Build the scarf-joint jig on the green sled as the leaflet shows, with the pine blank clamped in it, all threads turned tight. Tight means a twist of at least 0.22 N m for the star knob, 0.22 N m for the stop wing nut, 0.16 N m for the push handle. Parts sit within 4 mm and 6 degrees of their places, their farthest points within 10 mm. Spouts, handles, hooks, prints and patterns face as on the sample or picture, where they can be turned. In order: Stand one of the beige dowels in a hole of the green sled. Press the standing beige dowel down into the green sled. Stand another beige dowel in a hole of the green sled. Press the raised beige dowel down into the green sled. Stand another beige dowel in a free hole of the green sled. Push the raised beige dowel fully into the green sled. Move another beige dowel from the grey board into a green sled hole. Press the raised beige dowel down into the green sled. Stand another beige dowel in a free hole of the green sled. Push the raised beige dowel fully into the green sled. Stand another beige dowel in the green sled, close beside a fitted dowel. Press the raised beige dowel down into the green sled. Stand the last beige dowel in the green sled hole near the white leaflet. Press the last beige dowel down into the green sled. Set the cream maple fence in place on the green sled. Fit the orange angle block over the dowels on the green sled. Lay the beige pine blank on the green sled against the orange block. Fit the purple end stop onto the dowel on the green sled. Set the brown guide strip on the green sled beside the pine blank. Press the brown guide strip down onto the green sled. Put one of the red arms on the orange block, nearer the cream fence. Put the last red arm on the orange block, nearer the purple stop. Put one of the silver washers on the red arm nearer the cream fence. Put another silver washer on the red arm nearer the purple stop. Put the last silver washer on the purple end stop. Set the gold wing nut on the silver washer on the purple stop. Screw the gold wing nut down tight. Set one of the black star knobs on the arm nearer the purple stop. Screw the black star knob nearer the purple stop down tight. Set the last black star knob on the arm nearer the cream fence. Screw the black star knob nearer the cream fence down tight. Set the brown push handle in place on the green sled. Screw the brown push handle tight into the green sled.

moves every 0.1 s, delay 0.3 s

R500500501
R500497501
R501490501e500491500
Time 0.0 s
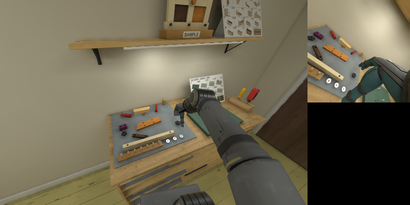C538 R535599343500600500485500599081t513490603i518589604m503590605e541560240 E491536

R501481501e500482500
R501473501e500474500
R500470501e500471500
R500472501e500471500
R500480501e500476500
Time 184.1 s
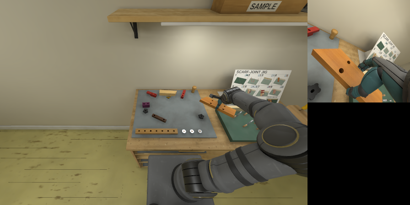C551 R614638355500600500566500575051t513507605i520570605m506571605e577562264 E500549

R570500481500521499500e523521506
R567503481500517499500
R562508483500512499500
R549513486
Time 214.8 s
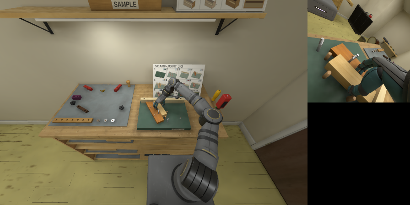C551 R514659370500600501409500459044t512511605i520567606m505568605e572613314 E500549

R500471499
R500483499
hold
hold
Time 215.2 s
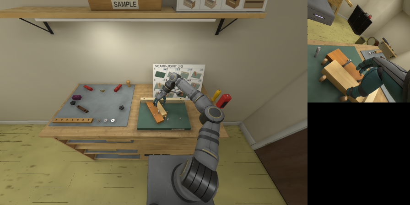C551 R514649370500600501409500459052t512507605i520572606m505571605e571608314 E500549

hold
hold
B500502500
B501507500
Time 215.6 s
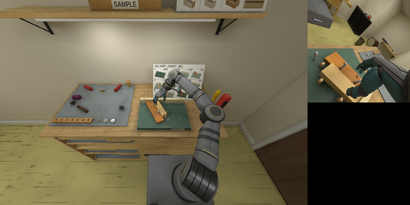C551 R514645370500600501409500459052t512507605i520572606m505571605e571606313 E500549

B502515500
B503524500
B504532500
B505540500
B505547500
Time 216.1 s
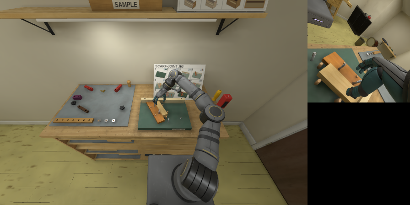C551 R514645370500600501409500459052t512507605i520572606m505571605e570606314 E500549

B506554500
B507559500
B508564500
B508569500
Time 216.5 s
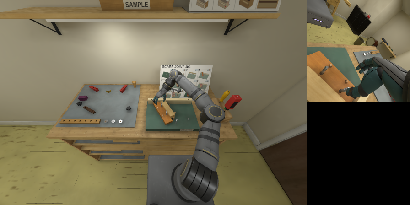C551 R514645370500600501409500459052t512507605i520572606m505571605e570606313 E500549

B508573500
B509575500
B509576500
B509576500
